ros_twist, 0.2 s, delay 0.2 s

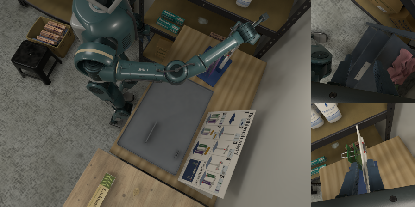R 657 89 1222, 32 63 -70, 87 -49 -4, 17. L 163 308 750, 31 6 -95, 95 6 31, 40. Base. Camera 291 -621 2002, 1 35 -94, 99 15 7

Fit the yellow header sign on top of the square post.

right_twist: {linear: {x: -0.115, y: -0.090, z: 0.127}, angular: {x: 0.00, y: 0.00, z: 0.00}}
right_gripper: {position: 0.017}
left_twist: {linear: {x: 0.000, y: 0.000, z: 0.000}, angular: {x: 0.00, y: 0.00, z: 0.00}}
left_gripper: {position: 0.040}
cmd_vel: {linear: {x: 0.000, y: 0.000}, angular: {z: 0.00}}
